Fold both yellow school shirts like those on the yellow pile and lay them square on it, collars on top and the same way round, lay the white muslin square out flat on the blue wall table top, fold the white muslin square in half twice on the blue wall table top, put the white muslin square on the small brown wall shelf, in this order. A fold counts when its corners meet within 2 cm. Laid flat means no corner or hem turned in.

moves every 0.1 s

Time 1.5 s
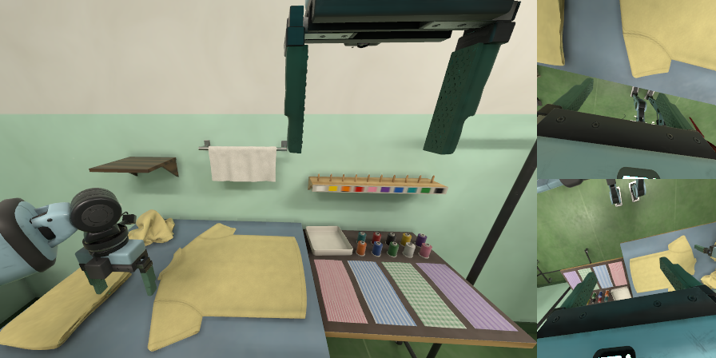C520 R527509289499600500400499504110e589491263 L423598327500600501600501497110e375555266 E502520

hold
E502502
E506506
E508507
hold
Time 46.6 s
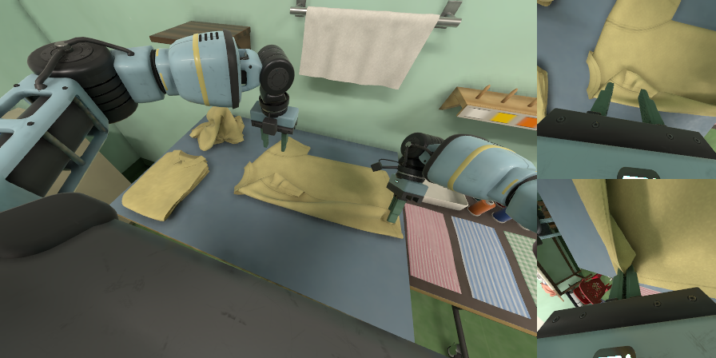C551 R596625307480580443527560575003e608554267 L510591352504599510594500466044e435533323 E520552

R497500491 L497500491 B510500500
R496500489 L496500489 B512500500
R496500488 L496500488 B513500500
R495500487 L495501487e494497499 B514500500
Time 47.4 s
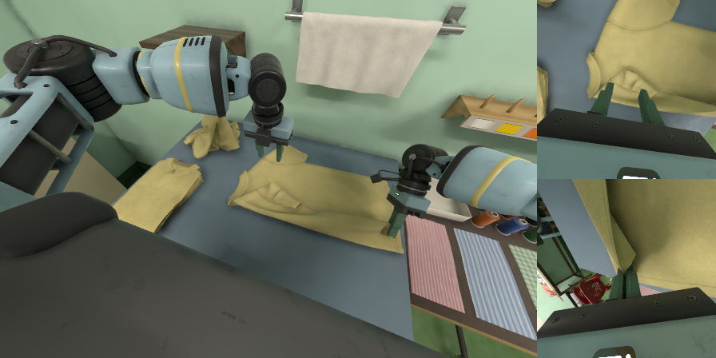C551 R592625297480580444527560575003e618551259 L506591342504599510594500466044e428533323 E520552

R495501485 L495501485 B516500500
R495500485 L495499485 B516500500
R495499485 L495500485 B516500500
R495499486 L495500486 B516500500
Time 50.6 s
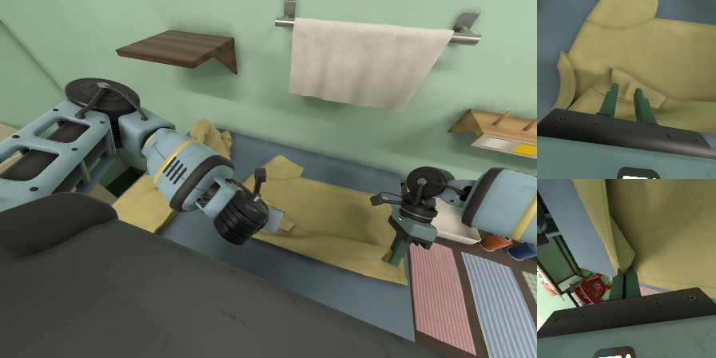C551 R586625280480579443527561575003e627547249 L505615314519582553591506458028e432547324 E520552

L500504501
L500509501500500500503
L500512500
L500513500
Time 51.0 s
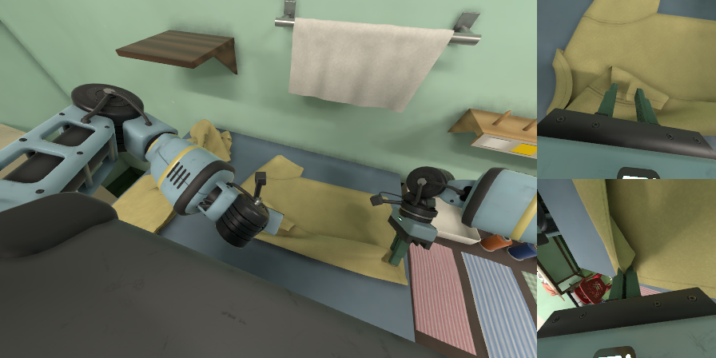C551 R586625280480579443527561575003e627547249 L505619314519582553591506458031e432549323 E520552

L500513501
L499513500
L499512500e502505500
L500509501
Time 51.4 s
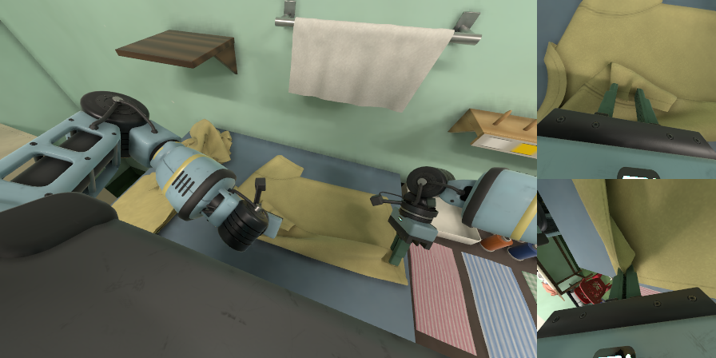C551 R586625279480579443527561575003e627547249 L505624314519582553591506458031e433553323 E520552

L501505501
hold
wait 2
L499501500
L498502500500500500491
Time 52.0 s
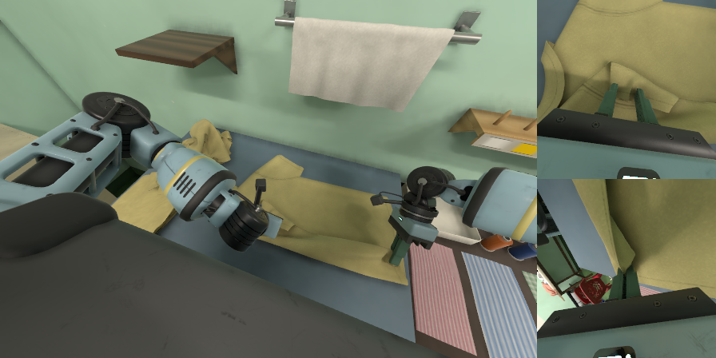C551 R586625279480580443527561575003e627547249 L505625314519582553591506458031e433553323 E520552

L498502500
hold
L500501500500500500503
L500501500500500500494
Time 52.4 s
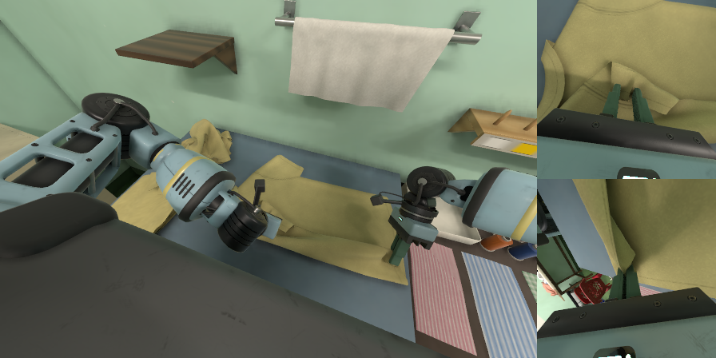C551 R586625279480579443527561575003e627547249 L505625314520582553591505458023e432553323 E520552

hold
hold
hold
L500501501500500500492
hold
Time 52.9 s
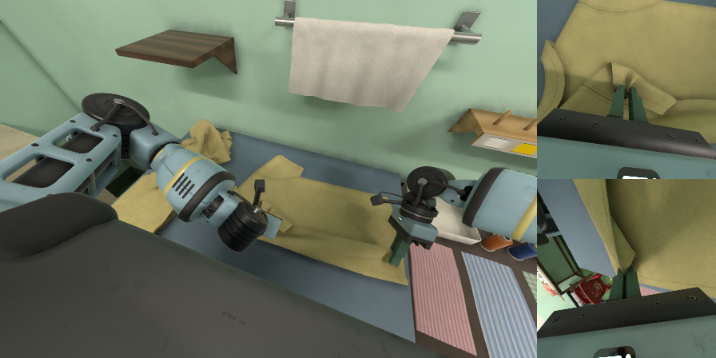C551 R586625279480579443527561575003e627547249 L505626314520582553591505458007e432554323 E520552

hold
hold
L500500500500500500495
hold
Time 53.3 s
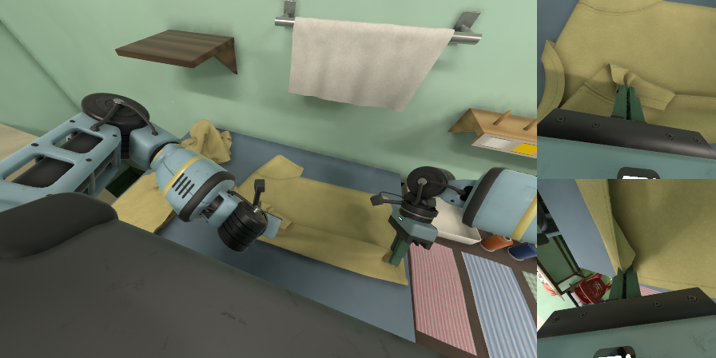C551 R586625279480579443527561575003e627547249 L505625314520582553591505458003e432553323 E520552

hold
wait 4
R499497498501500500500 L500492499496500502500
R497494496503500499500 L499484498493500503500
R496492496504500499500 L498480497493500503500
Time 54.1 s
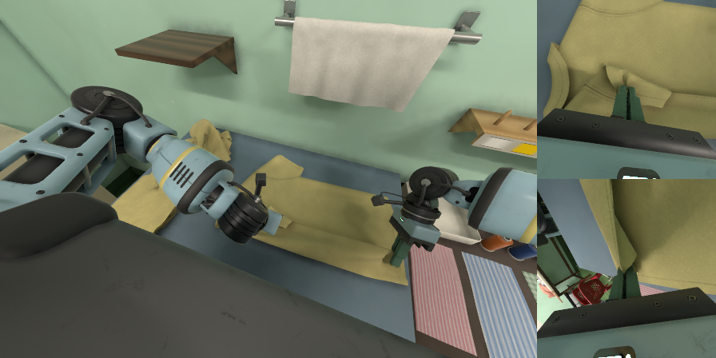C551 R585623278480581445528558577003e628546248 L504621313517586548591505458003e431550323 E520552

R496493495504500499500 L498481496493500502500e495482500
R497493495504500499500 L498482496493500502500
R497494495503500499500 L498483496492500503500
R497495495503500498500 L498484495492500503500
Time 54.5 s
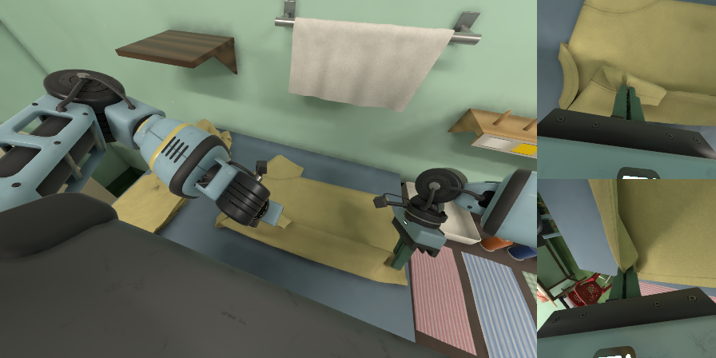C551 R584620276482585450529553580003e630543245 L503613312514592538590504457003e429543323 E520552

R496495495504500498500 L497485494493500503500
R496495494504500499500 L497486494493500503500
R497495494504500499500 L497487494492500503500
R498496494505500498500 L496488493491499503500
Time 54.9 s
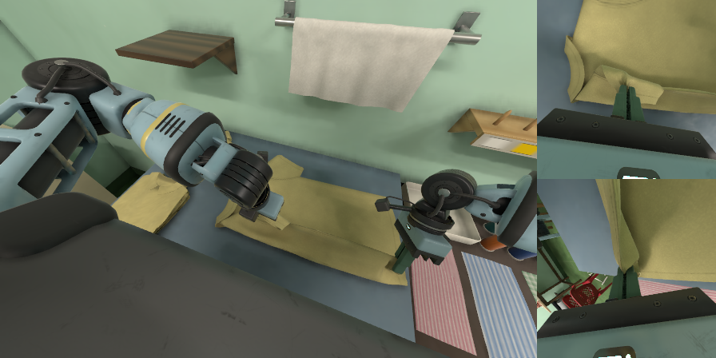C551 R582618274484588456530547583003e632541241 L502607309510596527590503457003e427539323 E520552

R497497494506500498500 L495488491491497503500
R497497493507500498500 L495488489490497503500
R497497493508500497500 L494488487490497504500e498491499
R497497493508500497500 L493488486490498504500e497492499
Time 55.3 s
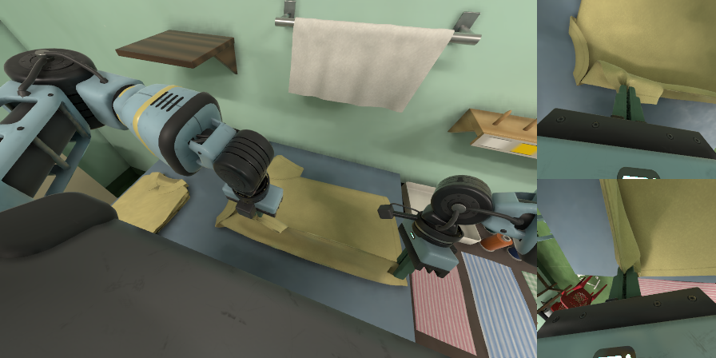C551 R581617271488593466532536588003e635539237 L499602303504599513592501461003e425536322 E520552

R497498493507500497500 L493489484490498503500e496495499
R497498492507500497500e504494490 L493491484490497503500e498497499
R497497493507500498500 L493492484490497504500e499496499
R497498493507500498500 L492494484490497504500e498498499
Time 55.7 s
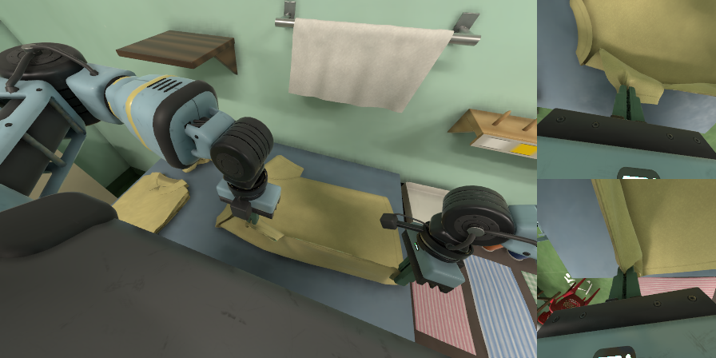C551 R580616268491597476533526591003e637536233 L496599296499600498593500464003e424534322 E520552

R497501492507500497500 L492497483490497503500e498503499
R497501491507500497500 L492498483492497503500
R497501490507500498500 L492500482493497503500
R497502490506500498500 L492501481494497503500
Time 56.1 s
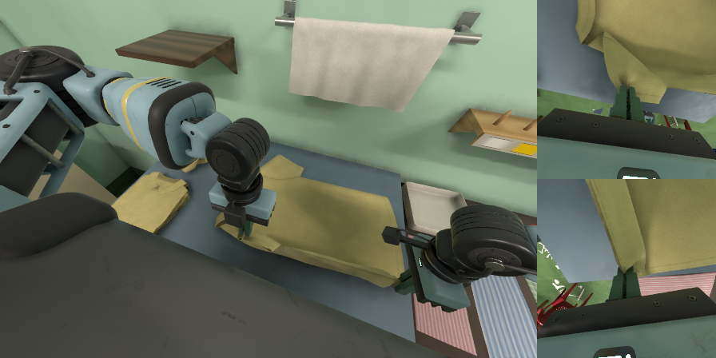C551 R578616264495599487533514593003e639536228 L493598288495599486595500469003e423535322 E520552

R496504490506500498500 L491501480494497503500
R496504490506500498500 L491501481494497503500
R497503491506500498500 L492502483494497503500
R498502494506500498500 L494502486494497503500
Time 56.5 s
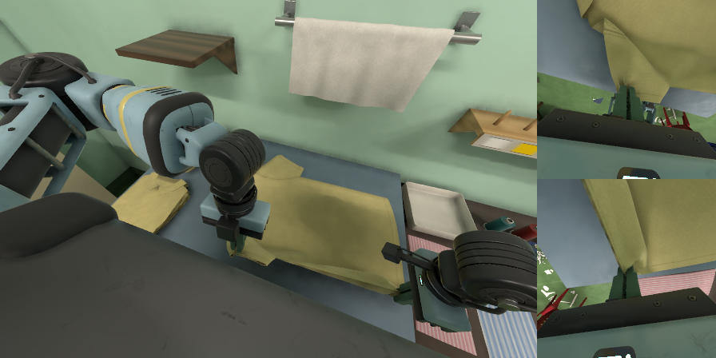C551 R577618260498600495534505594003e640537225 L489598281491597477596502473003e422537322 E520552

R499502496505500498500 L496501491493497503500
R500501498501500499500e499498501 L499501497493499503500
R500500501496500501500e499495504 L501501502492501502500
R501499504493500503500 L503501507492502502500
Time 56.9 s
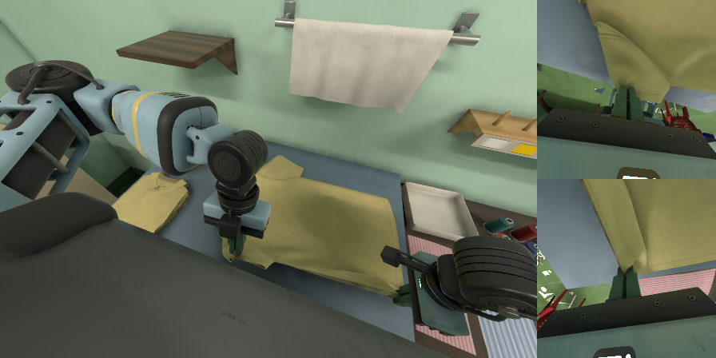C551 R576618259498600494534506594003e640537226 L489599280488593466596502473003e422539322 E520552

R502499505492500503500 L504501511493502502500
R503498506492500503500 L506500514493503501500
R503499507493500503500 L506500515492503501500
R502499508493500502500 L506501517492502502500
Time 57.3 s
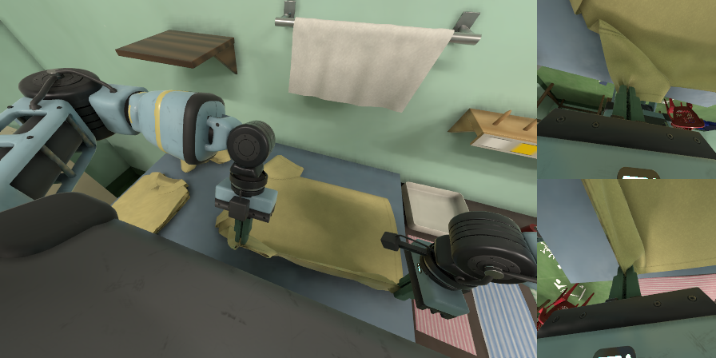C551 R578618262494598483533518592003e639536228 L491599286485588456595501469003e423542322 E520552

R502498508493500502500 L507501518493502502500
R503499507492500503500 L507501517493502501500e510502502
R503499506492500503500 L507501516493502501500
R502499505493500503500 L506502516494503501500
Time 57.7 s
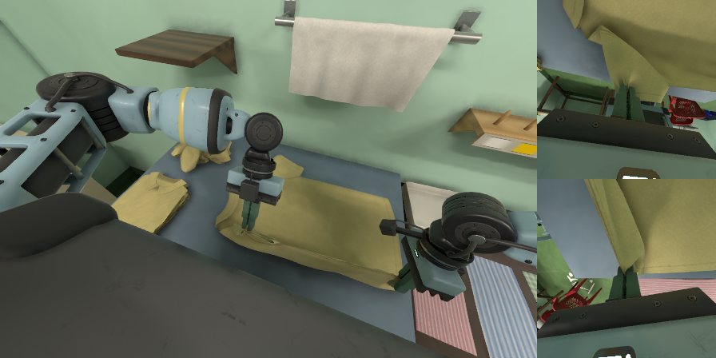C551 R579617265490595472532530590003e637537232 L494599293481582447594500466003e427544323 E520552

R501500505493500503500 L506503515494503500500
R501501505493500502500 L506505515494503499500
R502501505492500502500e494500512 L506506516495503499500
R502502505492500503500 L507507516495503499500
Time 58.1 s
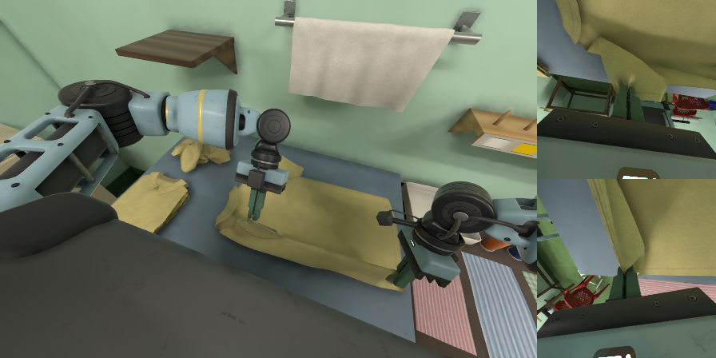C551 R579617267486591461531541586003e635538236 L497601300479578441592496462003e432547323 E520552

R502502505493500503500 L507508516495503500500
R502503504493500503500 L506509515495503500500
R501503504493500503500 L505509514494503499500
R501503503492500502500 L505509514494503499500
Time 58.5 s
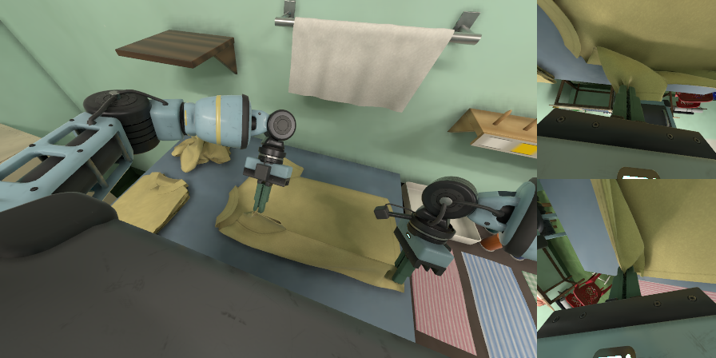C551 R580619269482586451529552581003e633540240 L499605307477572435590491458003e437551324 E520552

R501502503493500502500 L505509513495503499500
R501503503495500502500 L505510511496503499500
R501503503496500502500 L505511510498503499500
R501503503497500501500 L504512510498502498500
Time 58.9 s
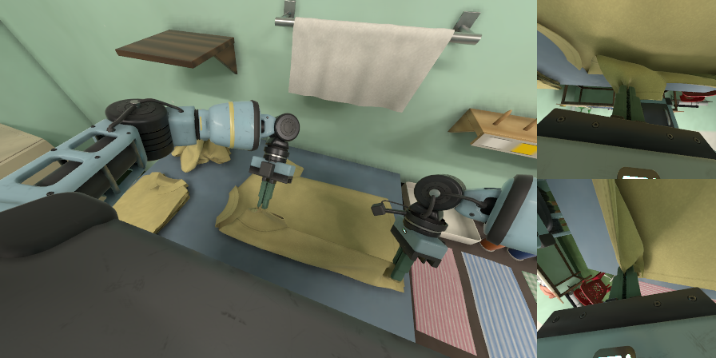C551 R580620271480581445528559576003e631542243 L501609312475569432588487455003e444555323 E520552

R501504504497500501500 L504512510498502498500
R501504503497500501500 L504513509498502498500
R501504502497500501500 L503514508498503498500
R501504502497500501500 L503515507498503498500
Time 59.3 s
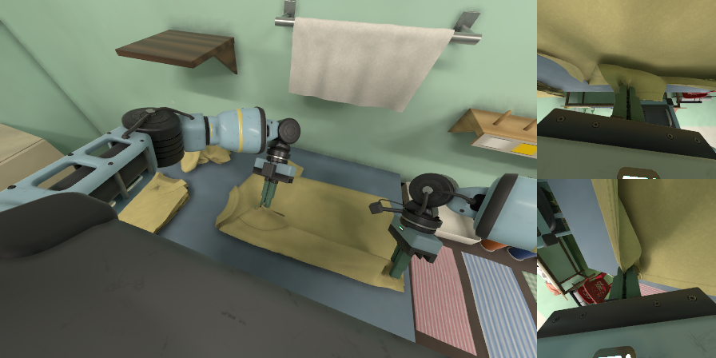C551 R581621272479578441527562573003e630544246 L503615316475567430586483453003e448559322 E520552

R501504502497500501500 L503514506498502499500e512505498
R500503501498500501500 L502509504499501499500
R500501500
hold
